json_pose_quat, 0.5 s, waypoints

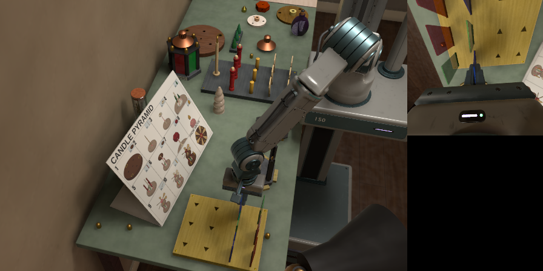R 499 -263 96, 0 0 -100, 0 -100 0, 2. Base. Camera 1154 -212 1145, -63 -16 -76, -24 97 0
{"arm": {"position": [0.499, -0.263, 0.096], "rotation": [0.000, 1.000, -0.001, -0.001], "gripper": 0.002}, "base": [0.000, 0.000, 0.000]}

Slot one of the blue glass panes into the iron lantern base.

{"arm": {"position": [0.467, -0.265, 0.206], "rotation": [0.003, 0.997, -0.074, -0.004], "gripper": 0.000}}
